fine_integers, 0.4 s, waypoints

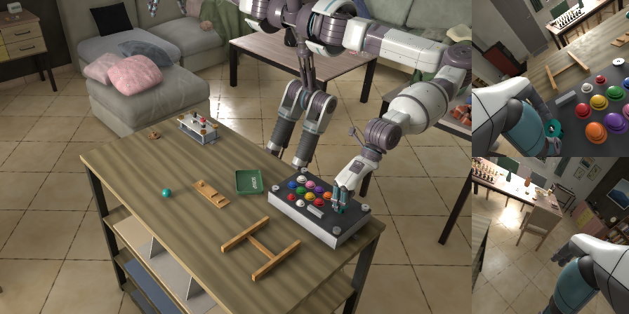R 419 -459 1312, -1 0 -100, 90 -44 -1, 119, tips 21 -14 152, 30 130 154, 6 130 155. L 528 681 993, 1 0 -100, -100 -8 -1, 19, tips 22 -30 153, 23 -84 155, 9 -55 79. Base. Camera 1390 1165 1862, -52 -61 -60, -76 65 0
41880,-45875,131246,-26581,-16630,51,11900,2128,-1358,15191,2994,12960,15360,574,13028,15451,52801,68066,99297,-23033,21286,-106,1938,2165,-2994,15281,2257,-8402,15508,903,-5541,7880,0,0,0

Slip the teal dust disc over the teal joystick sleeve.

41910,-45871,131260,-26580,-16629,51,11900,2125,-1353,15192,2996,12955,15362,572,13023,15453,52767,67998,98802,-23030,21282,-114,436,2284,-4475,15020,2469,-6878,15154,905,-5546,7875,7,4,-2
